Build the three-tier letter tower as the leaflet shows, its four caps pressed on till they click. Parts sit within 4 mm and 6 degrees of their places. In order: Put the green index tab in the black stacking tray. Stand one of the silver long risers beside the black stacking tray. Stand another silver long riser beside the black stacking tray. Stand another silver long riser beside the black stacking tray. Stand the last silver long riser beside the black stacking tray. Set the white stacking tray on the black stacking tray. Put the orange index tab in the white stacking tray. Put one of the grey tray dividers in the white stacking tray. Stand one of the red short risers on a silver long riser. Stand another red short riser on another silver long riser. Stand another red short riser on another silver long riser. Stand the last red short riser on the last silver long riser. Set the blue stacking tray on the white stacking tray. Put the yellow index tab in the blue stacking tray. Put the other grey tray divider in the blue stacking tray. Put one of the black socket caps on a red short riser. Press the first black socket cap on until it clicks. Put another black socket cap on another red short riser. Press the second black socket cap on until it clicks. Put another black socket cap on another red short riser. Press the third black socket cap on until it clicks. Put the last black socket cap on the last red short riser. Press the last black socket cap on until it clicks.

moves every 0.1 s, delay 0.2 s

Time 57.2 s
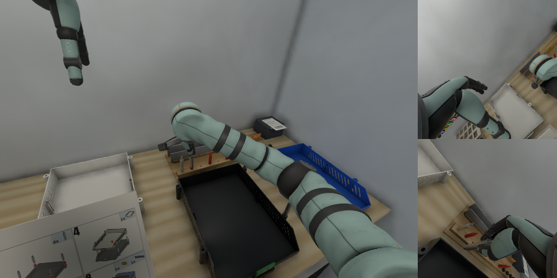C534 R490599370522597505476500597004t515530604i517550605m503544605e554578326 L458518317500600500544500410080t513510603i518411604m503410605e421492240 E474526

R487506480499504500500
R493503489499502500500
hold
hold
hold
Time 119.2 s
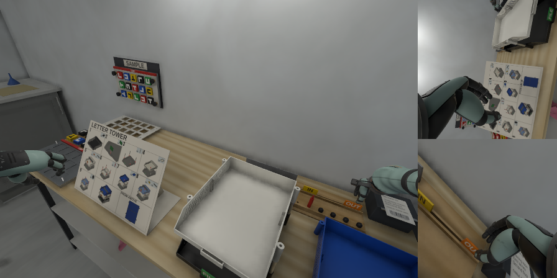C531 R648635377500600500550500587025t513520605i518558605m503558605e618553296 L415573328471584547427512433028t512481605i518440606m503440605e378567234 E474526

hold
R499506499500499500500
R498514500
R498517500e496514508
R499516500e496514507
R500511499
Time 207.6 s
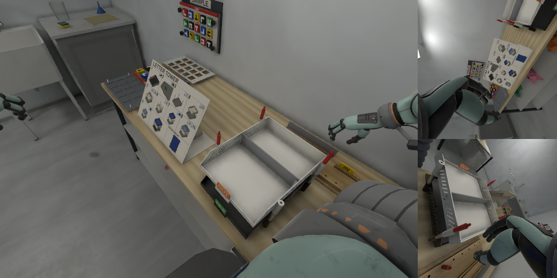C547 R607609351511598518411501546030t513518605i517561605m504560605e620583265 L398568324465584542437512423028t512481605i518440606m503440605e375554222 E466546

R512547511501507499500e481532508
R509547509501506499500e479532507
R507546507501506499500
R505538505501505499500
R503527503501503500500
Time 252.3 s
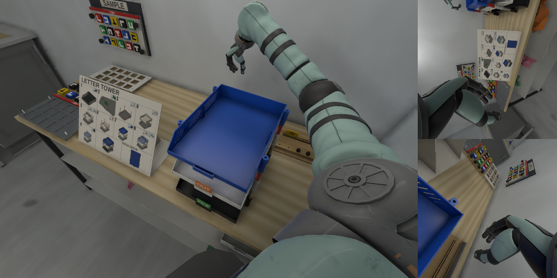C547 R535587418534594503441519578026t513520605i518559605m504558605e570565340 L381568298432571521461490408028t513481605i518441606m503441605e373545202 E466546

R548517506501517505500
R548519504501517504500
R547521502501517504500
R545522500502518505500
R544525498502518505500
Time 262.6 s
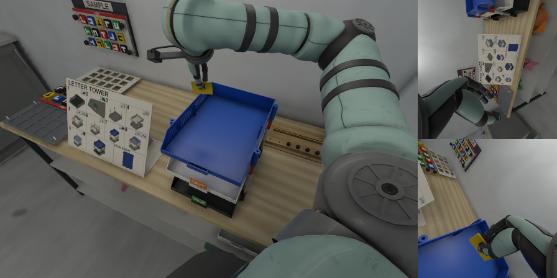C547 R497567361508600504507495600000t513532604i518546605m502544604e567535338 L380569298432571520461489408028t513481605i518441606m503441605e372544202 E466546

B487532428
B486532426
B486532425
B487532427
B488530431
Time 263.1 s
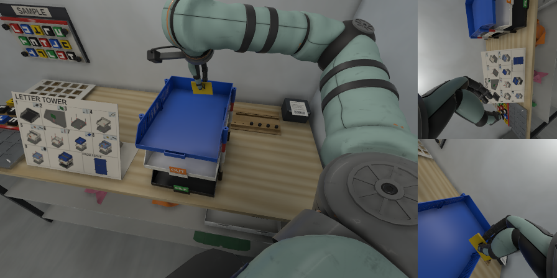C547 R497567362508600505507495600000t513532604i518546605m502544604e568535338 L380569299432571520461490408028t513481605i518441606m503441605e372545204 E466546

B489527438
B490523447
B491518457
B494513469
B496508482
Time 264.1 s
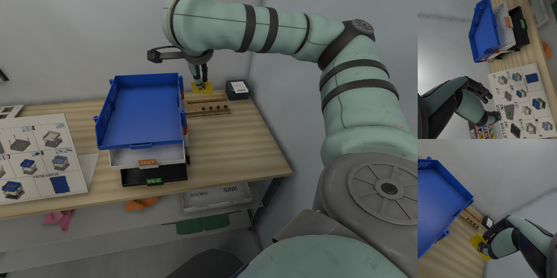C547 R496568362508600505506495600000t513532604i518546605m502544604e564536342 L380569299432571521461490408028t513481605i518441606m503441605e373545202 E466546

R460517479499492501500
R458521478499491501500
R458523479499491501500e461522505
R460525481499491501500e460525502
R461527481499491501500e461527499
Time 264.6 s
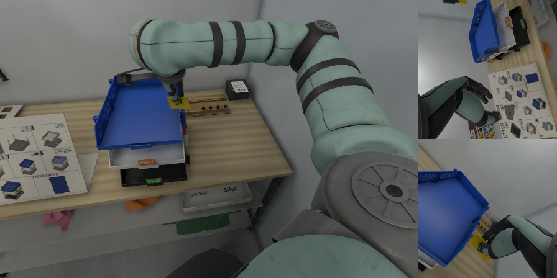C547 R477577352507600504493496600000t513532604i518546605m502544604e546540345 L381569298432571521461490408028t513481605i518441606m503441605e374544202 E466546

R462528480500491501500e464530497
R464527481500492501500e466531494
R471522485499493501500
R480516489499495502500
R491508494
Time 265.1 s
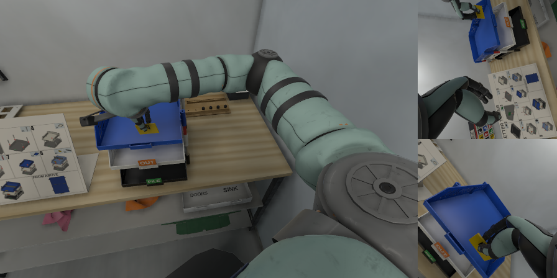C547 R455592342507600504477498597000t513532604i518546605m502544604e527554343 L381569298432571520461490408028t513481605i518441606m503441605e374544202 E466546

R499501498500499501500
hold
hold
hold
hold
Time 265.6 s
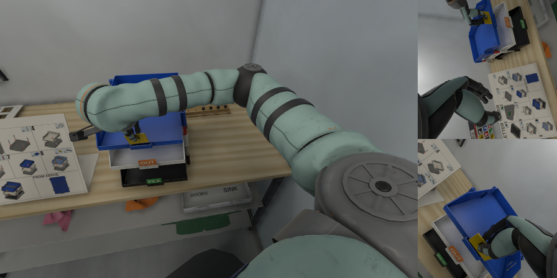C547 R451596340505600503474498597000t513532604i518546605m502544604e525557342 L381569298432571521461490408028t513481605i518441606m503441605e374544202 E466546

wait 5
R503499500
hold
hold
hold
R502501501
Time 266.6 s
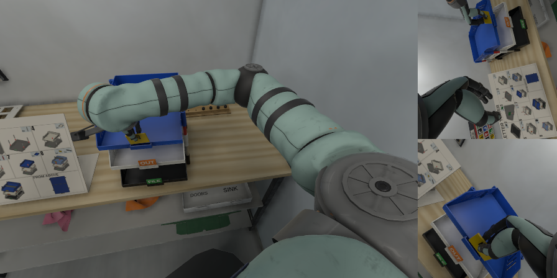C547 R452596341505600503474498597000t513532604i518546605m502544604e526557343 L381569298432571521461490408028t513481605i518441606m503441605e374544202 E466546

R501503502500499500500
R501503502
R501503502500499500500
R501503501
R501503501
R501501502
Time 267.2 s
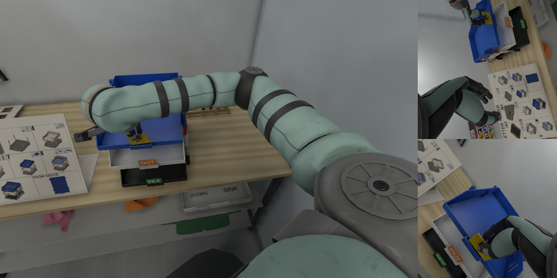C547 R451598342506600503473498596000t513532604i518546605m502544604e526559343 L381569298432571521461490408028t513481605i518441606m503441605e374544202 E466546

R501500502
R501501502
R500502501
R499502500499500500500
R499501499498500501500
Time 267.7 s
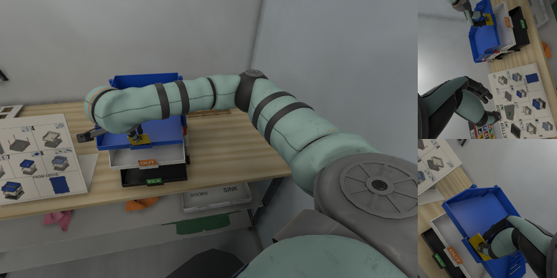C547 R451600343506600504473498596000t513532604i518546605m502544604e527561342 L381569298432571521461490408028t513481605i518441606m503441605e374544202 E466546

hold
hold
hold
R502501500498499503500
R503503500496498505500
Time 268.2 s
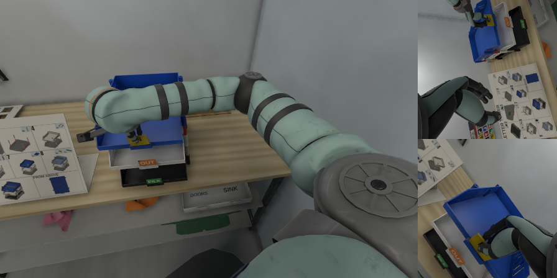C547 R450601343505600502473500596000t513532604i518546605m502544604e527561342 L381569298432571521461490408028t513481605i518441606m503441605e374544202 E466546

R505504501496498506500
R505504501497498507500
R503502500
hold
hold
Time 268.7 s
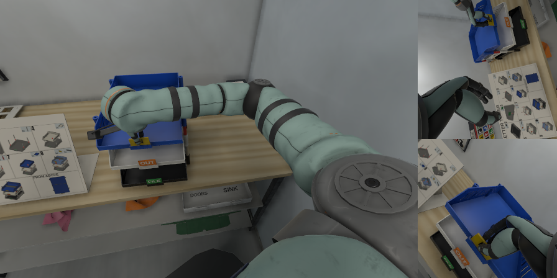C547 R451603343495600496469502595000t513532604i518546605m502544604e533566343 L381569298432571521461490408028t513481605i518441606m503441605e374544202 E466546

hold
hold
R502498500t499500500i500499500m500501500
R502497500t501500500i500500501m500499500
Rt500499500i500501500m500501500
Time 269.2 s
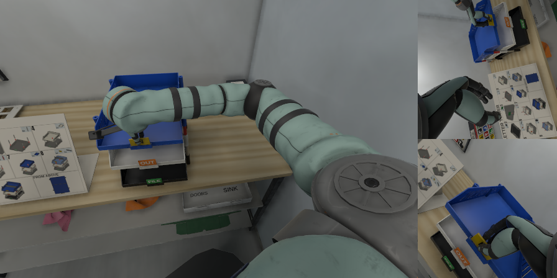C547 R451603343495600496469502595001t513532604i518546605m502544604e533566343 L381569298432571521461490408028t513481605i518441606m503441605e374544202 E466546

R501497499t500499500i500502500m500501500
R501496499t499498500m500503500
R501496499t500497500i500503500m500503500
R501495499t500491500i500508500m500510500
R501492499t500491500i500509500m500511501
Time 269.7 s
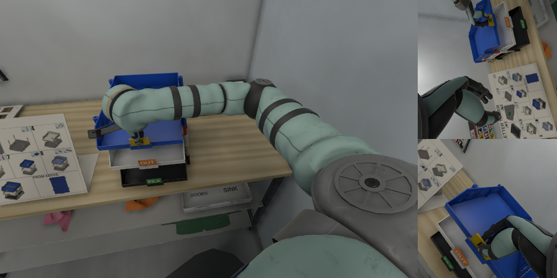C547 R451602343495600496469503595006t513529604i518549605m502547604e533565343 L381569298432571521461490408028t513481605i518441606m503441605e374544202 E466546

R502485500m501509501
R502479501500499500500i500504500
R504477505502495498500
R506478511503491496500e506493502
R509480516504487495500e509497502
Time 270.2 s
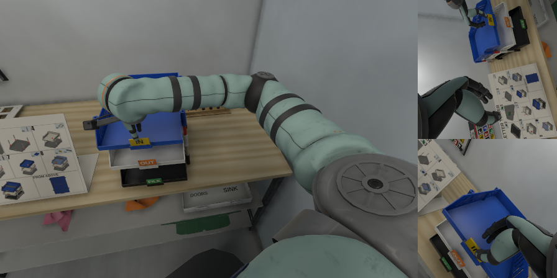C547 R452594344497600497466502594025t513521604i518558605m503558605e533560344 L381569298432571521461490408028t513481605i518441606m503441605e374545202 E466546

R511482519505484494500e512498502
R511483519504483494500
R512484518504483494500
R513486517504483495500
R513486516503483496500
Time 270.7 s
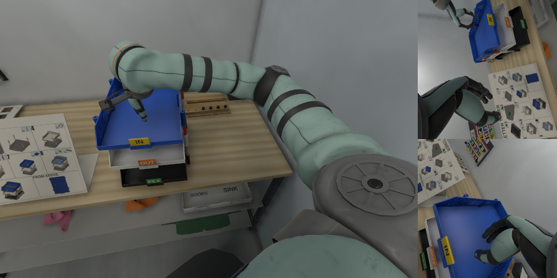C547 R457585354507600505440500580025t513520604i518559605m503558605e540558345 L381569298432571521461490408028t513481605i518441606m503441605e374544202 E466546

R513487515502482497500
R514489515501482499500
R515490515500482501500
R516492515500482503500
R516494514499483506500
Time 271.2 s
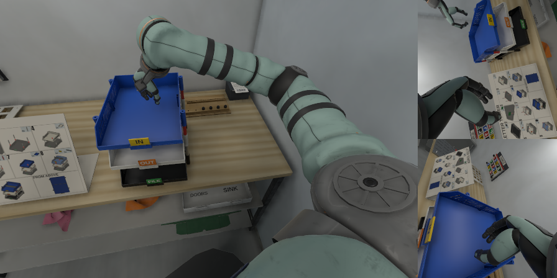C547 R464579364508599511417500556025t513520604i518559605m503558605e550559345 L381569298432571521461490408028t513481605i518441606m503441605e374544202 E466546

R517495513498484508500
R519497512498485511500
R520499511498488512500e523521491
R518500510498492511500
R513500506498495508500
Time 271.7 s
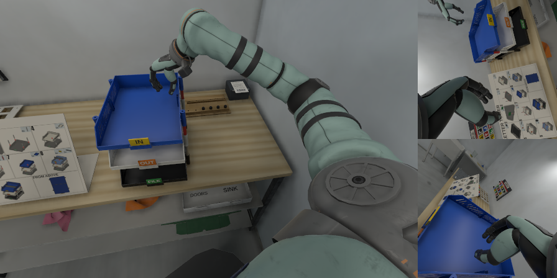C547 R472577371488599508406486530025t513520604i518559605m503558605e564567342 L381569298432571521461490408028t513481605i518441606m503441605e374545202 E466546

R507499503499498504500
hold
hold
R499499498500500500500
B499500501
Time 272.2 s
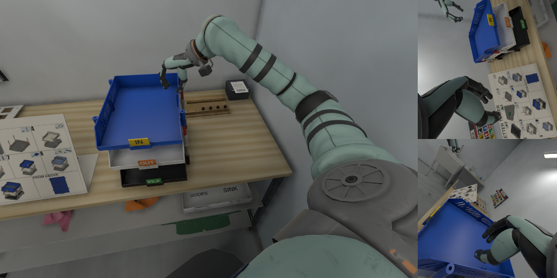C547 R476577373480598505406479526025t513520604i518559605m503558605e567570340 L380569298432571521461490408028t513481605i518441606m503441605e374545202 E466546

B492503508
B479508520
B465513533
B455516543
B449518549
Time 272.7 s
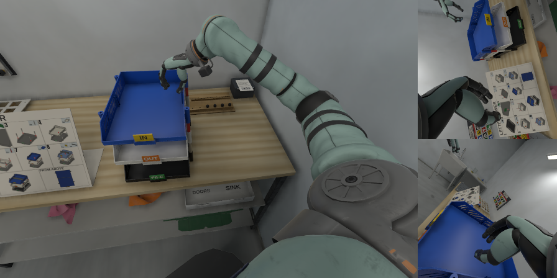C548 R476578371480598504406480526025t513520604i518559605m503558605e570570337 L381569297432571520461489408028t513481605i518441606m503441605e373544202 E466546

B448519549
R501500502 B453517545
B464513536
B476509524
B490503511
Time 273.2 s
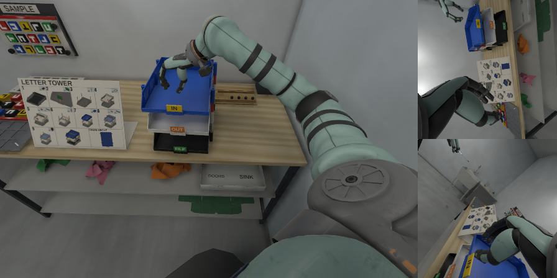C546 R475577374480598506406479526025t513520604i518559605m503558605e567571344 L380569300432571521461490408028t513481605i518441606m503441605e373545208 E466546

B499497509
B501491519
B501485532
B502480544
B502476554
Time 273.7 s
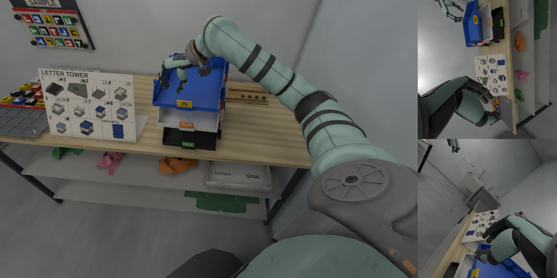C547 R476578373480598505406480526025t513520604i518559605m503558605e568570339 L381570299433571520461489408028t513481605i518441606m503441605e375545201 E466546

B502473563
B502470570
B503468574
B503468575
B503468573
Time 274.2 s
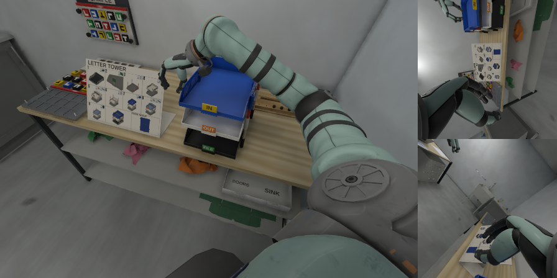C547 R475577373480598505406479526025t513520604i518559605m503558605e567570341 L380569299432571521461490408028t513481605i518441606m503441605e373545203 E466546

B503470569
B502473563
B502477555
B501481544
B501486532
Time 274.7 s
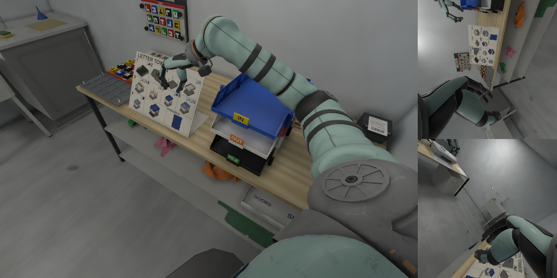C547 R475578373480598505406479526025t513520604i518559605m503558605e567570338 L380569298432571521461489408028t513481605i518441606m503441605e371545203 E466546

B500491519
B500495508
B500491506
B500480510
B501468517
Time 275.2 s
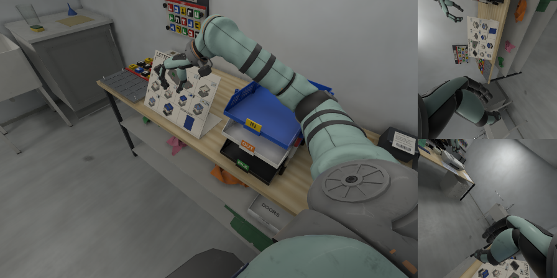C547 R476577373480598505406480526025t513520604i518559605m503558605e568570340 L381569299433571521461490408028t513481605i518441606m503441605e374545202 E466546

B501457524
B501447529
B502440532
B502438534
B502438534
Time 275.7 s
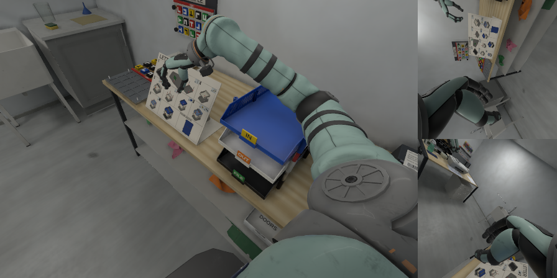C547 R476578374480598505406479526025t513520604i518559605m503558605e567570340 L381569299432571521461489408028t513481605i518441606m503441605e373545203 E466546

B502441533
B502446530
B501453526
B500464520
B500476513
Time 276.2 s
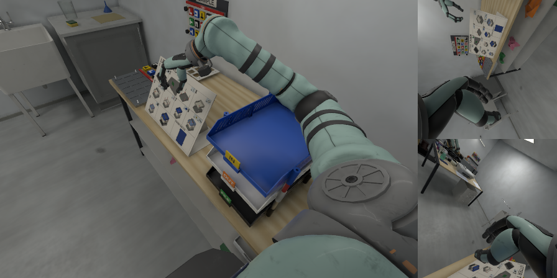C547 R475578373480598505406479526025t513520604i518559605m503558605e566570339 L380569298432571520461489408028t513481605i518441606m503441605e373545201 E466546

B500488506
hold
hold
hold
hold
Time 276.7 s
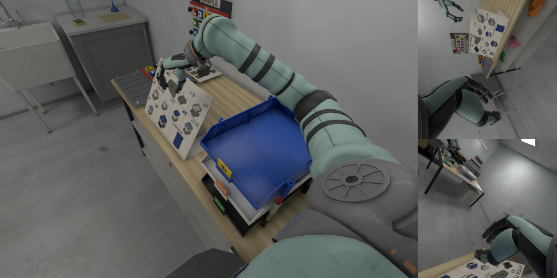C547 R475577373480598505406479526025t513520604i518559605m503558605e567570340 L380569298432571521461490408028t513481605i518441606m503441605e374545201 E466546

hold
hold
hold
hold
hold
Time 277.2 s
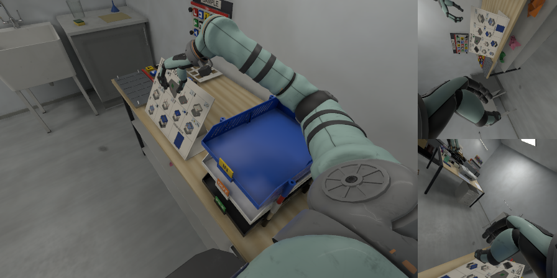C547 R475578373480598505406479526025t513520604i518559605m503558605e567570340 L380569298432571520461489408028t513481605i518441606m503441605e373545201 E466546

R509494504499504500500
R520490511498508500500
R533488517497512500500
R542487521496515501500
R546488521495517501500
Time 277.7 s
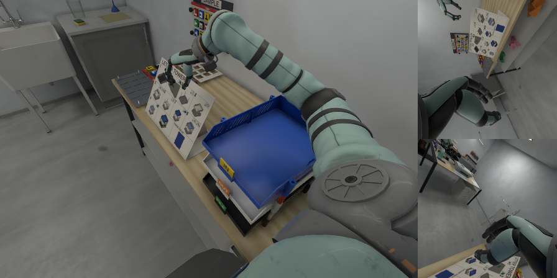C547 R484574378481598505409480537025t513520604i518559605m503558605e573567339 L381569298432571521461490408028t513481605i518441606m503441605e374545202 E466546

R547489519495517501500
R548492516495517501500e528489486
R548495515496517501500
R549498514496517501500
R550500512496516502500
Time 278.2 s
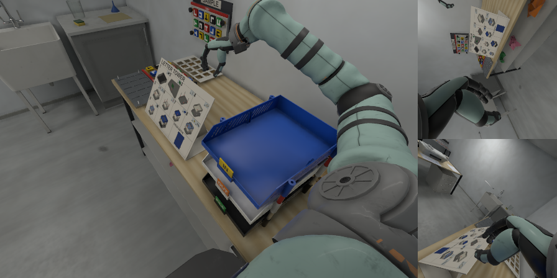C547 R509570389479598502427482566025t513520604i518559605m503558605e589560332 L380569299432571521461490408028t513481605i518441606m503441605e373545202 E466546

R551502511496516502500
R551504509496517502500e524492478
R550506508496517503500e521496479
R550508507496517503500e520499478
R550511505496517502500e517504480
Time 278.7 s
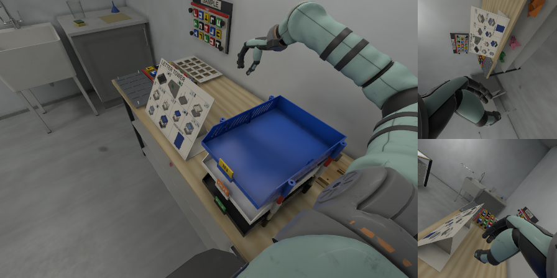C547 R536573395474596502452485586025t513520604i518559605m503558605e603555320 L380569299432571521461490408028t513481605i518441606m503441605e373545202 E466546

R550512505497517503500e514510482
R549514504497517503500e513514481
R549516502497517503500
R549519501498517503500
R548520501498517504500
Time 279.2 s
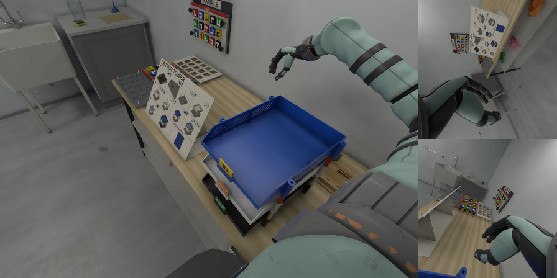C547 R563580399468595505482489598025t513520604i518559605m503558605e612561309 L380569299432571521461490408028t513481605i518441606m503441605e373545202 E466546

R546523500498517504500
R545525498499518504500
R544527497499518504500
R543529497499517504500
R542531496499517504500
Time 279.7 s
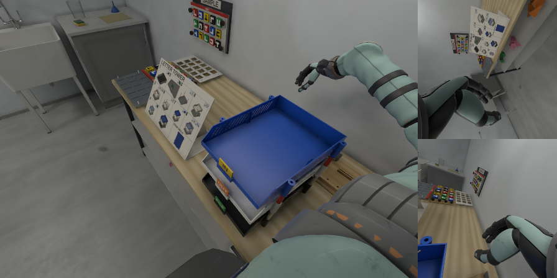C547 R588593399463592513515492598025t513520604i518559605m503558605e616570299 L380569299432571521461490408028t513481605i518441606m503441605e373545202 E466546

R540533494500517505500
R538535493500517505500
R536536493500517504500
R533537492501517504500
R531540491501517504500
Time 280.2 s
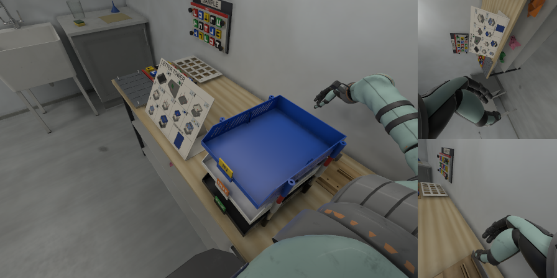C547 R610611398460588525546496589025t513520604i518559605m503558605e615580292 L380569299432571521461489408028t513481605i518441606m503441605e373545202 E466546

R529542491501518504500
R527543490502518504500
R523544489503517504500
R520543490502516504500
R514535491502513503500
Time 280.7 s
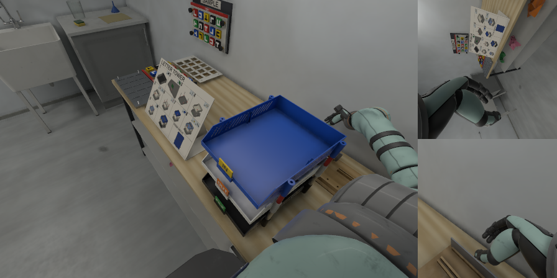C547 R626634394463584540572498569025t513520604i518559605m503558605e611592287 L380569299432571521461489408028t513481605i518441606m503441605e373545202 E466546

R508525493502509502500
R503513496501505501500
hold
hold
hold
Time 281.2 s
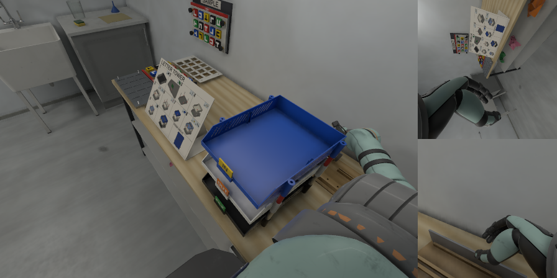C547 R631646391466582547581500558025t513520604i518559605m503558605e606599287 L380569299432571520461489408028t513481605i518441606m503441605e373545202 E466546

R500499499
hold
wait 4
R499497498
hold
hold
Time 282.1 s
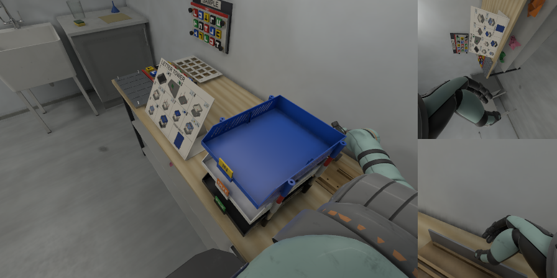C547 R631646391467582547581500558025t513520604i518559605m503558605e606599287 L380569299432571520461489408028t513481605i518441606m503441605e373545202 E466546

hold
R496499502
R493501504
R492506504500499500500
R494511503
R497515501
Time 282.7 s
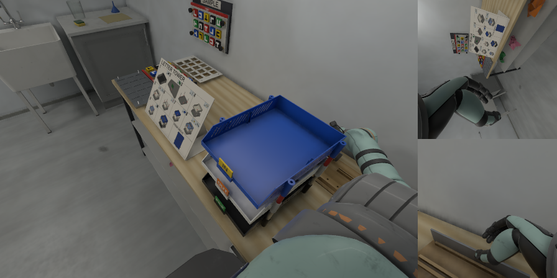C547 R629647393466582547581500558025t513520604i518559605m503558605e605600288 L380569299432571521461489408028t513481605i518441606m503441605e373545202 E466546

R499517499
R500513498
R500507499
R500502499
hold
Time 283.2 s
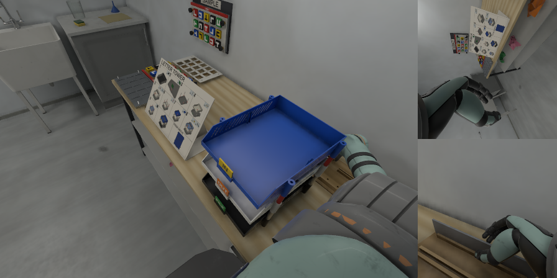C547 R628656393466582546581500559025t513520604i518559605m503558605e602602291 L380569299432571520461489408028t513481605i518441606m503441605e373545202 E466546

hold
Rt500507501i501495501m500495501
hold
Rt500508500i501495500m500495501
Rt501508499i500495500m500494500
Ri499495500m500494499
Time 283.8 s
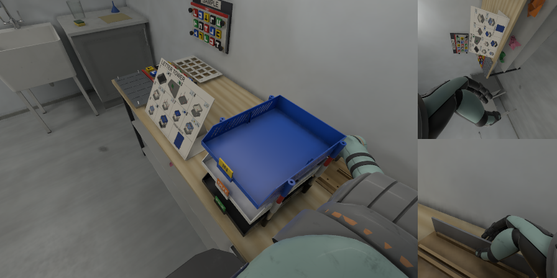C547 R628656393466582546581500559016t513526605i519555606m503554606e602602291 L380569299432571520461489408028t513481605i518441606m503441605e373545202 E466546

Ri499495500m500494499
Ri499494499
Rt500501500i500496499
Rm501497499
Rt499503500i500498499m501496498
